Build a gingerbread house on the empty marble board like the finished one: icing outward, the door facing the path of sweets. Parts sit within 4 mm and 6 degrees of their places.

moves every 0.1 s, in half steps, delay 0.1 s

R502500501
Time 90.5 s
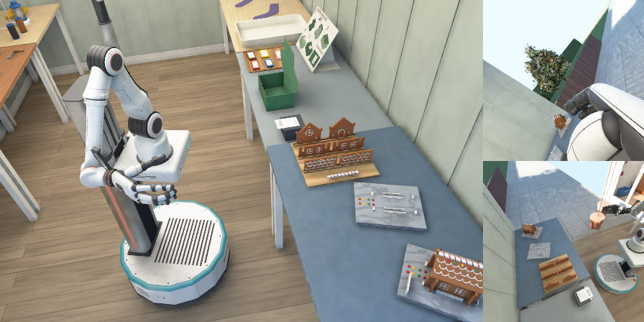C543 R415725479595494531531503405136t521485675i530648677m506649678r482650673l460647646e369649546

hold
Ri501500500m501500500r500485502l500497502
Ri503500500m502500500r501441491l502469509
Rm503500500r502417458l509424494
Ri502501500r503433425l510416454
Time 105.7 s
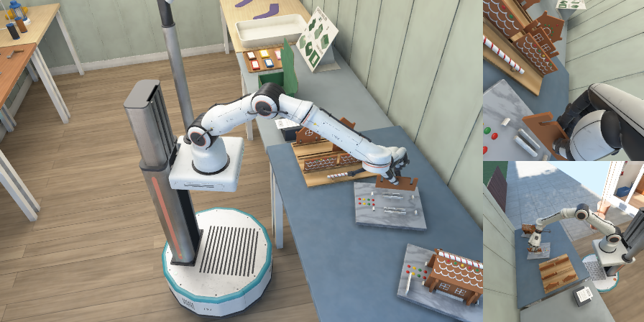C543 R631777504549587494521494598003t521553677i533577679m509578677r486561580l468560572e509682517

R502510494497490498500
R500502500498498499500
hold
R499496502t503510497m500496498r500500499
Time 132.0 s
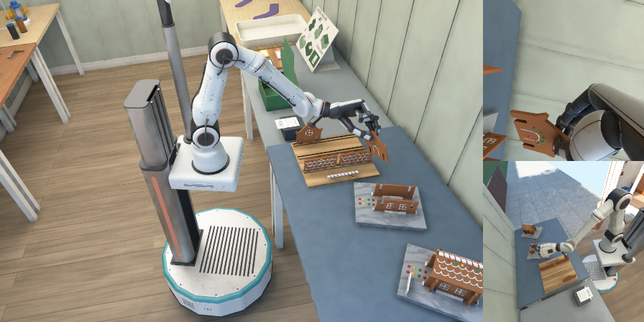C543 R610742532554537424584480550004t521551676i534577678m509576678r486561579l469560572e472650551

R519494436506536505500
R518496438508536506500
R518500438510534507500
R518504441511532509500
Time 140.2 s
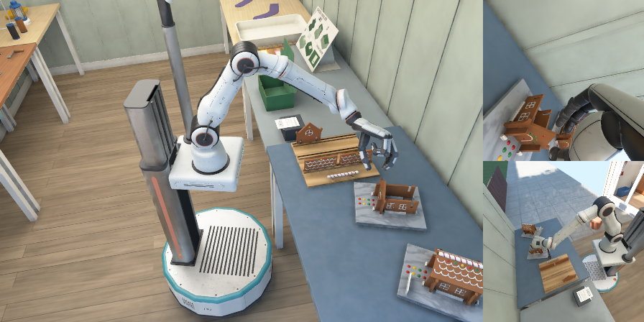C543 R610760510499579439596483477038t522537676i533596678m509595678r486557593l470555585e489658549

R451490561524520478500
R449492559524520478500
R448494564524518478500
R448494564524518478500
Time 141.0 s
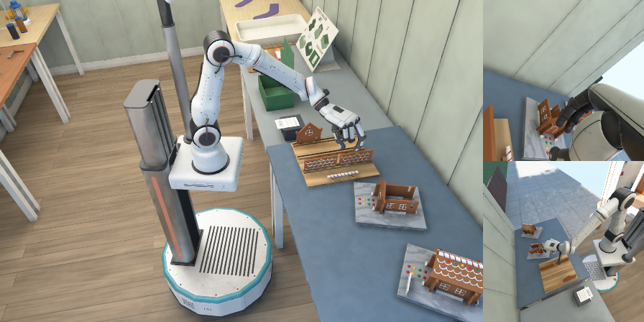C543 R589758539519593469575466444038t522537676i533596678m509595678r486557593l470555585e467649553

R447500565526520480500
R447500565524520478500
R447500565524518478500
R447502565525516481500
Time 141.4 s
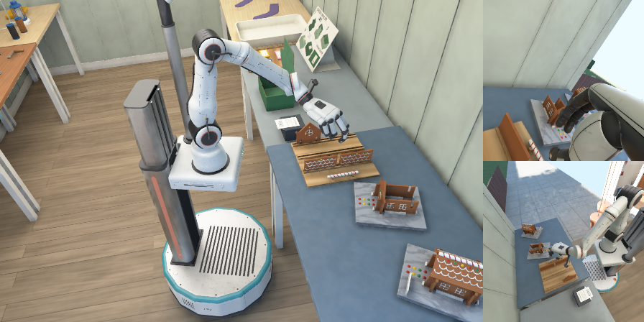C543 R579757554533593482560465428038t522537676i533596678m509595678r486557593l470555585e458647554

R447504565525516481500
R447506565526518480500
R447506565526518480500
R448508564526516480500
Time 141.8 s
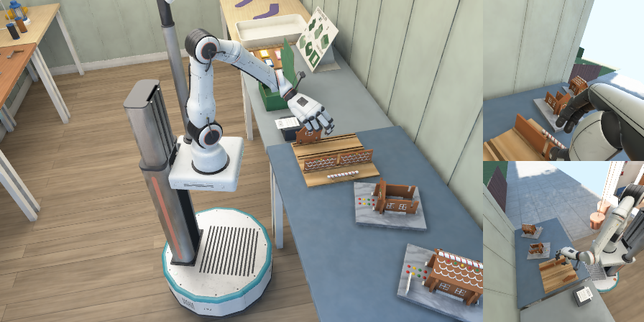C543 R568757569547588494544470415038t522537676i533596678m509595678r486557593l470555585e453646555

R450508562526516480500
R451510561526518480500
R454512560526518480500
R455514559524516478500
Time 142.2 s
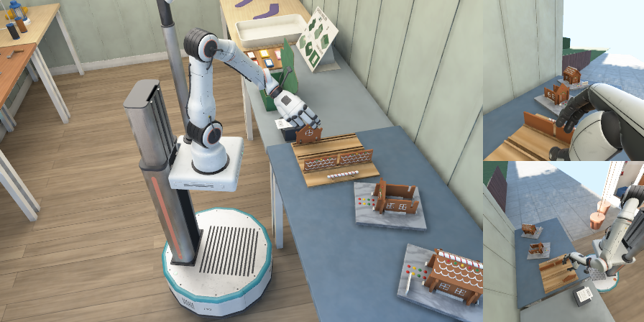C543 R558758583562578501527480406038t522537676i533596678m509595678r486557593l470555585e453647558

R460516552523516480500
R469516540521514483500
R482512524516508489500
R491506511508504496500
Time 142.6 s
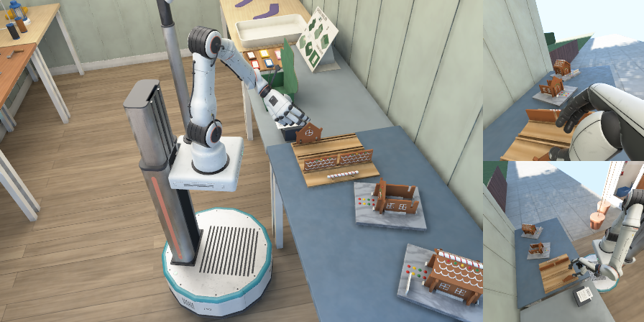C543 R550761594575566505512493401038t522537676i533596678m509595678r486557593l470555585e456648566

R496502502503500500500
hold
hold
R510518500502500501500t500502500i500498500m500498500
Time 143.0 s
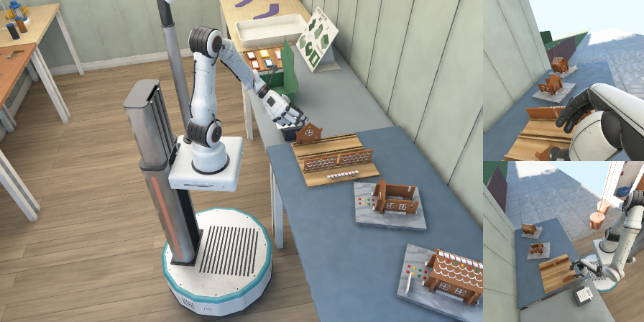C543 R549761596576564506511496401038t522537676i533596678m509595678r486557593l470555585e456648567

R519536502t500504500i500495500m500496500
R523544503m500496500
R523544503t500504500i500495500m500496500
R522540501t500503500i500495500m500496500
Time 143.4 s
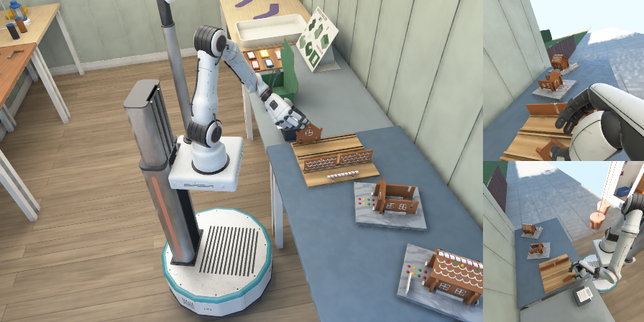C543 R553768596576565506511497401030t522540676i533591678m509592678r486557593l470555585e460651572

R517534501t500503500i500495500m500496500
R511522499t499503500i500495500m500495500
R506514499t499503500i500495500m500495500
R501506498t500504500i500495500m500495500
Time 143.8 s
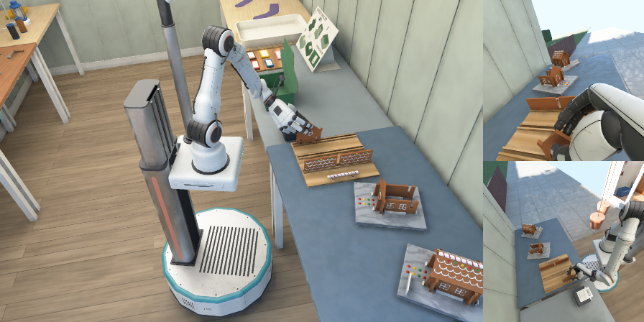C543 R557775597576565506511497401021t522544676i533585678m509587678r486557593l470555585e466654578

R501502498t500504500i500495500m500495500
Rt500504500i500495500m500495500
R498498499t500504500i500494500m500495500
Rt500504500i500494500m500495500
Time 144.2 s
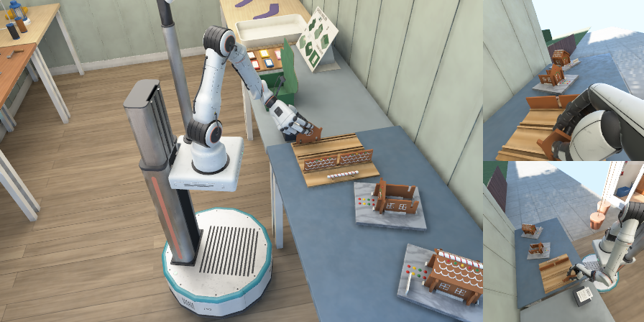C543 R557777597576565506511497401010t521549676i534579678m509580678r486557593l470555585e467655579

Rt500499500m500495500
R500496497t500503499i500498499m500499499
R500488497t501508497i499498498m499499498r500500497l500500498
R500474497t501512497i499497498m499498498r500500496l501500496
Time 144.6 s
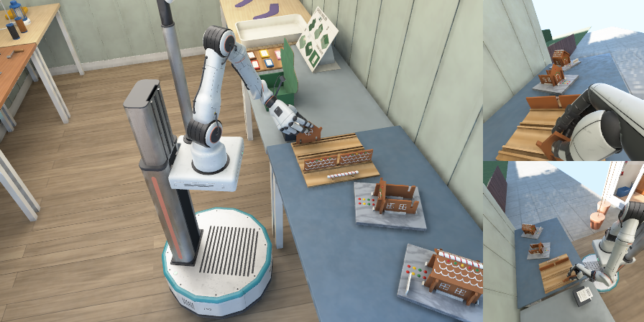C543 R557776597576565506511497401005t521548677i534574678m509576678r486557593l470555585e467654579

R498456499r500500496
R501442496502500501500r500500496l501501496
R511446483510494503500t501508498i499495498m500496498r500500496l501501496
R524456466522490504500r500501496
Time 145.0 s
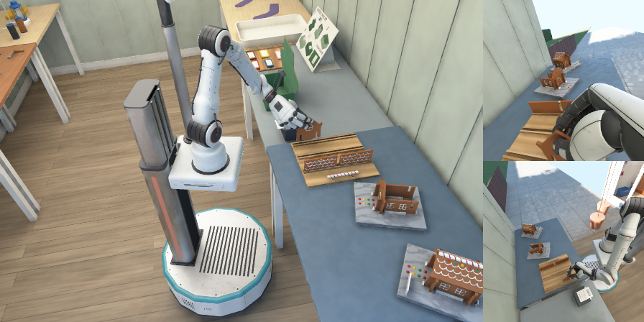C543 R557768597575565507511497401003t521552676i534575678m509577678r486557589l470556580e462651573

R537458445528486504500r499501496l500501497
R546454434529484502500
R549454427526484500500r499501496l500501497
R553456422521482499500
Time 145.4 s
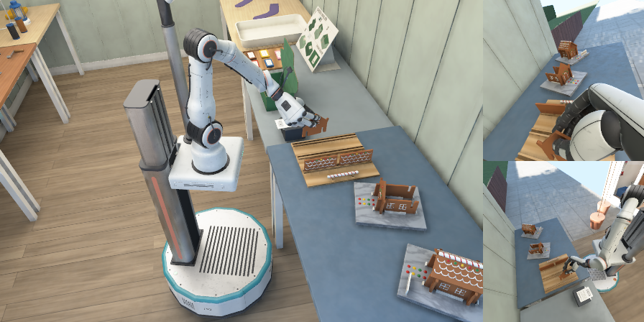C543 R565759588572564526521516404002t521552676i534575678m509577677r486558584l470557576e451646554

R555460419517482498500r500501497l500501497
R558460418511482496500
R561462418506480495500i499496499r500502499l500501499
R562464416502480497500
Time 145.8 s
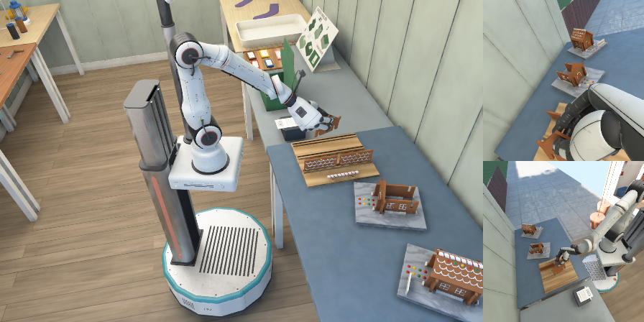C543 R577750573567559546535529411002t521552676i534575678m509577677r486559580l469559573e440646547

R554470423500482497500
R547476435500484497500
R541478443500484497500
R548474438498480496500
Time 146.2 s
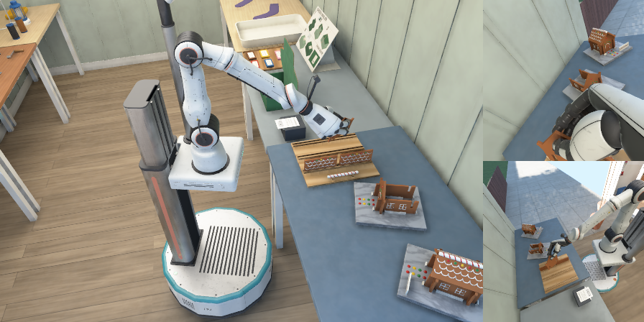C543 R589744558560556557550530418003t521552676i534575678m509577677r486560580l469559572e444646548

R559472424497474498500
R566476414495470496500
R566478414495468494500
R566480417496468492500
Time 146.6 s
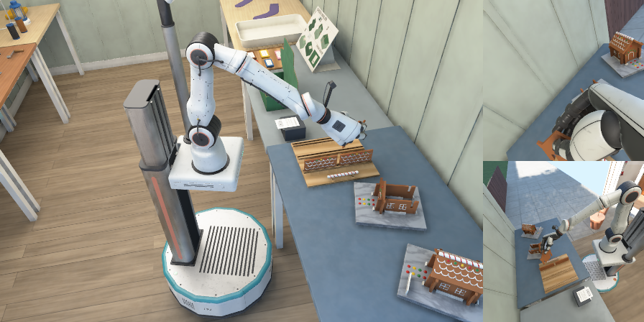C543 R600739544549556567566527430003t521552676i534575678m509577677r486560580l469559572e457647545

R564484420496468492500
R561488424495466491500
R560490425493468490500
R559494427491468488500
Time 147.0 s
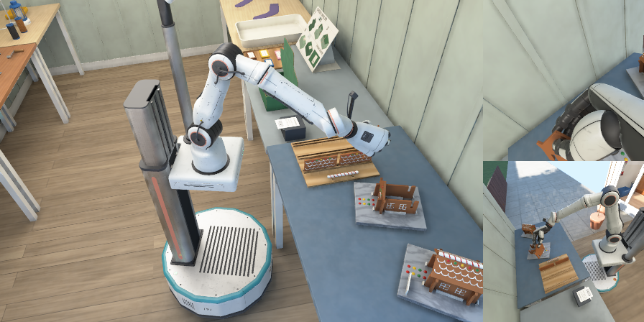C543 R613736528532557576583521449003t521552676i534575678m509577677r486560580l469559572e477653533

R558498428491468485500
R555504432491472485500
R553508438491476485500
R552512439491480485500
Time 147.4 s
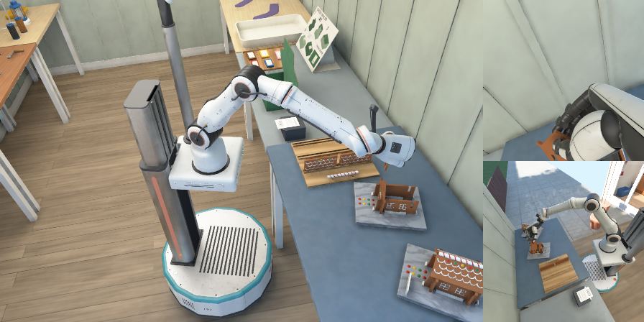C543 R626736512518561577595511470003t521552676i534575678m509577677r486560580l469559572e495668519

R553524435493488487500
R551538433494496488500
R549556439496502489500
R539564449498506493500
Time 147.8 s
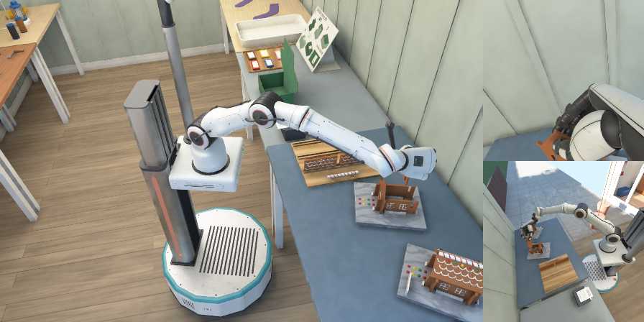C543 R637741498514565575598501481003t521552676i534575678m509577677r486560580l469559572e508688507

R526560467
R515542484
R505520496
R500504500
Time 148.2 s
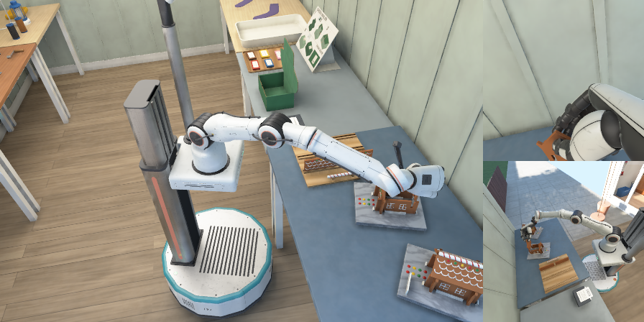C543 R644753490516565574598498480003t521552676i534575678m509577677r486560580l469559572e514704502

hold
hold
R499498502500502500500
hold
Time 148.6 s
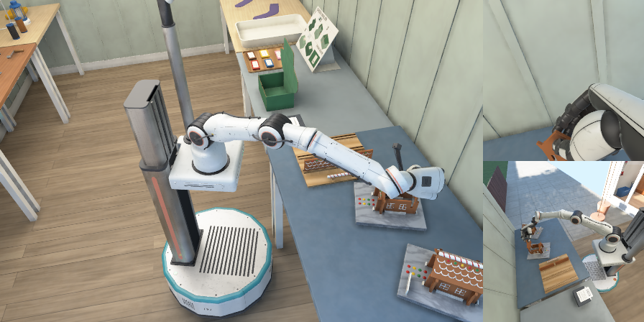C543 R644754489517565574598498479003t521552676i534575678m509577677r486560580l469559572e514704502

R500498503502502501500
R503502500504504505500
R506504499504506508500
R504504501502506507500
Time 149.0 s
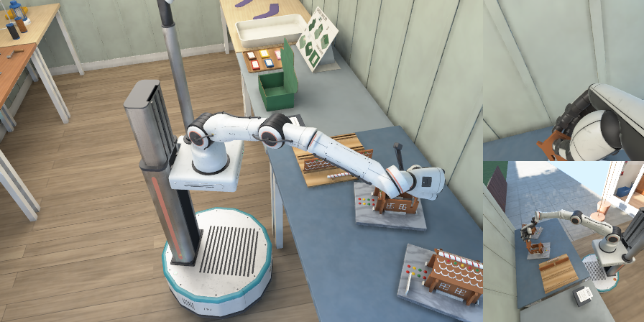C543 R644754489518564575597500477003t521552676i534575678m509577677r486560580l469559572e514705502

R502504501502504504500
R499506502
R497508500
R497510500
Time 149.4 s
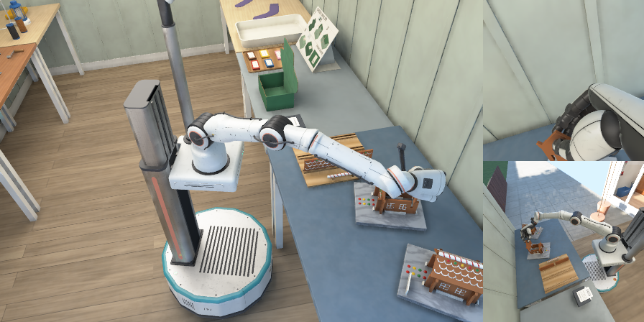C543 R645756489518564575597504474003t521552676i534575678m509577677r486560580l469559572e515706502

R497510500
R497510500
R499508502t502508498i498495498r499501499
R499508502
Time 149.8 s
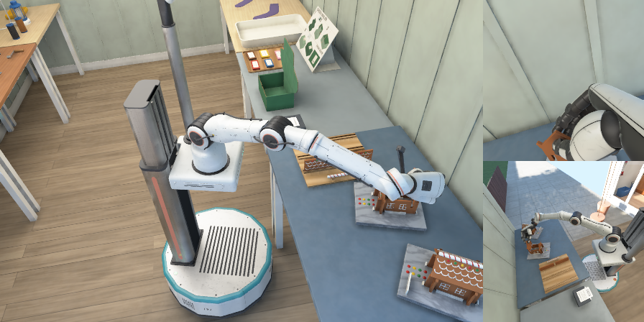C543 R645759489518563575597504474003t521552676i534575678m509577677r486560580l469559572e515707502

R499508502
R497508500
R497508500
R496508502
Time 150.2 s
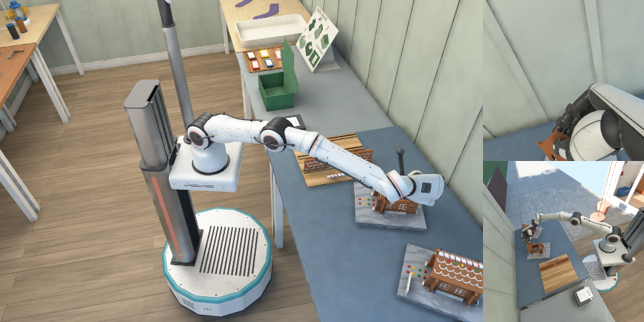C543 R646761489518564575597504474003t521552676i533575678m509577677r485561579l469559572e515708502

R498508503
R499508502
R499508502
R497508500
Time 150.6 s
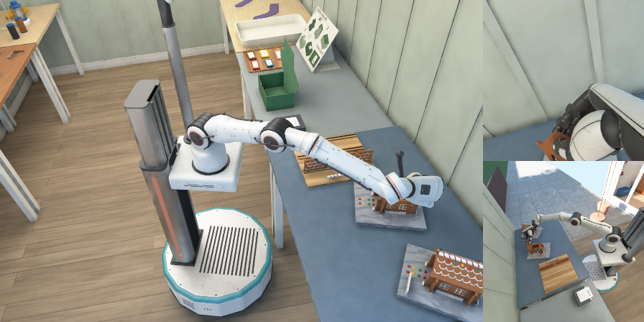C543 R645764489518564575597504474003t521552676i533575678m509577677r485561579l469559572e515709502

R497508500
R497510500
R498510503
R498510503
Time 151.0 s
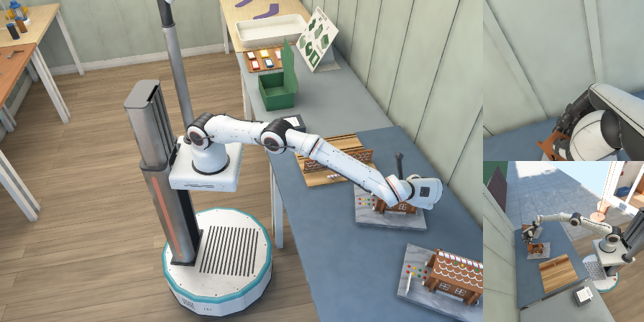C543 R645766489518564575597504474003t521552676i533575678m509577677r485561579l469559572e515710501

R499508502
R497508500
R497508500
R497508500
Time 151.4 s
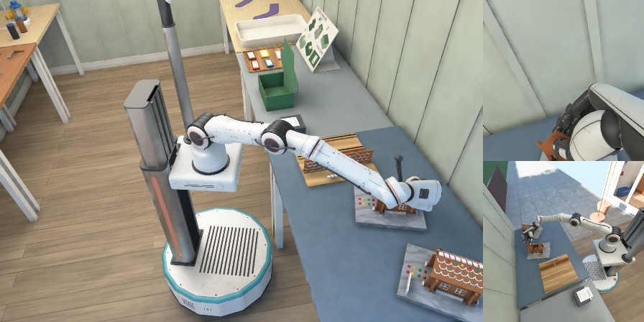C543 R646768489517564575597504474003t521552676i533575678m509577677r485561579l469559572e516711501

R497508500
R499508502
R498510503
R498510503
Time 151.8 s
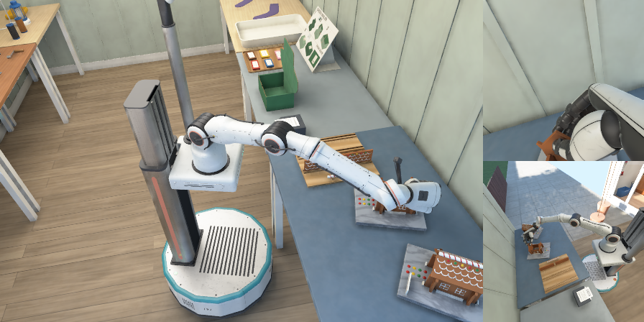C543 R645771489518564575597504474003t521552676i533575678m509577677r485561579l469559572e516712501

R497508500
R497508500
R497508500
R499510502
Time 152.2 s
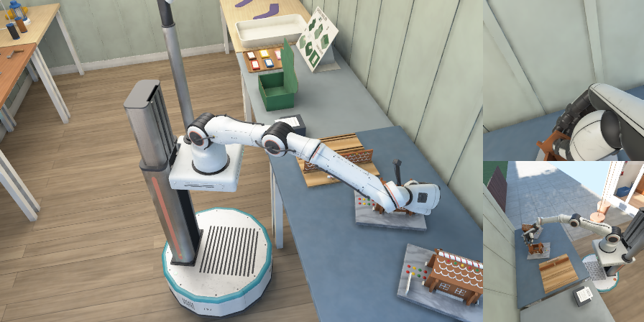C543 R645773489518564575597504474003t521552676i533575678m509577677r485561579l469559572e516713501

R499508502
R498508503
R498510503
R499496502
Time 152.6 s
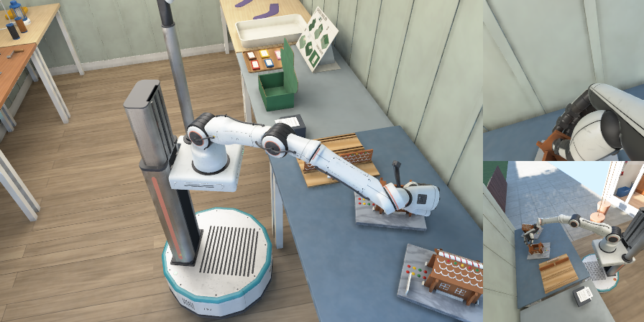C543 R645775489518563575597504474002t522552676i533575678m509576677r485561579l469559572e516714501

hold
Rt500509497m500497499
hold
hold
hold
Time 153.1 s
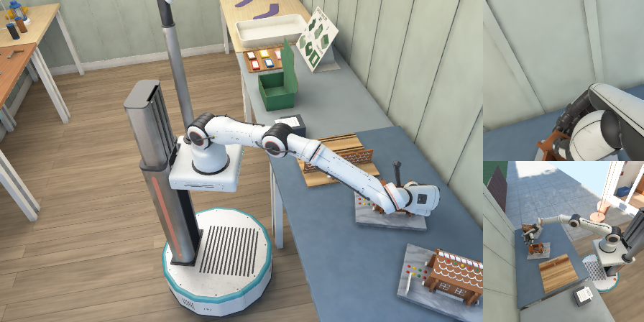C543 R646775489518564575597504474002t522552676i533575678m509577677r485561579l469559572e516714501

Rt500505498i500497499m500498499
R496496502t500501500i500499500m500499500
R496494502t500499500i500501500m500501500
R497492500t500499500i499502500m500502500
R499494502t500499500i500502500m500502500
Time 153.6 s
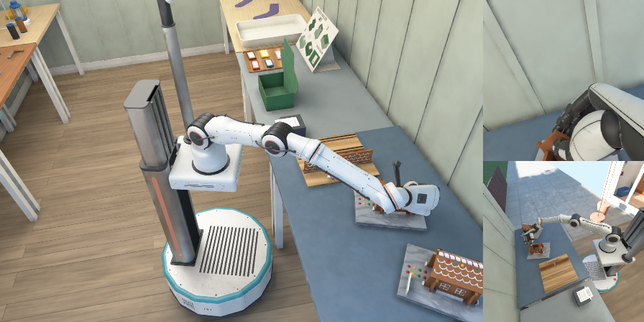C543 R645774489518564575597504474005t521550676i533576678m509578678r485561579l469559572e516713501

Rt500498500i500503500m500503500
R498498503500498500500t500493500i500509500m500508500r500499502l500499502
Rt500491500i500512500m500510500r501495505l501496504
Rt500494500m500508500r500498508l500499506
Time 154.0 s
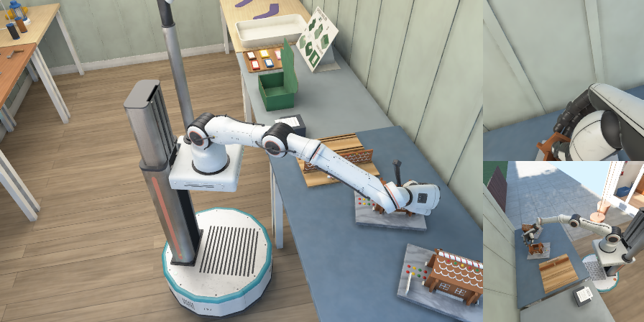C543 R645774489517564575597504475017t521545676i533583678m509584678r485560581l468558574e516714501

R497496500t500499500r500499505l501499504
Rr500500503l500501505
Rr500500503
R498496503r500500503l501500502
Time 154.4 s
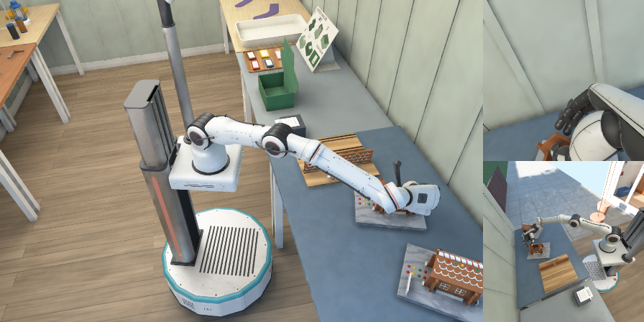C543 R645774489517564575597504475026t521542676i533590678m509590678r486557588l469557580e516714501

Rr500500503l501500502
Rr500500503
Rr500500503l500499502
hold
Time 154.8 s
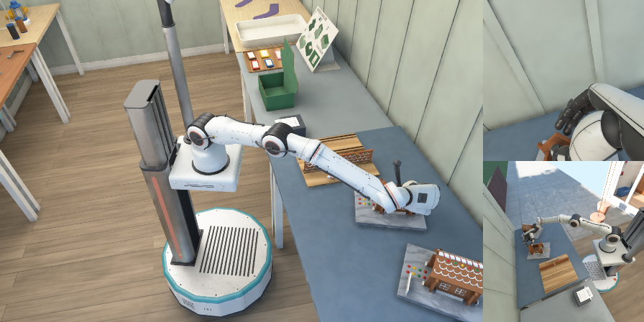C543 R645774489517564575597504475026t521543676i533590678m509590678r486557592l469557583e516714501

R497488500t500494500i501506500m500506500r500500502l501499501
R497472500500502500500r500500501l501499501
R497456500t500496500
R499446502
R492444507495502504500
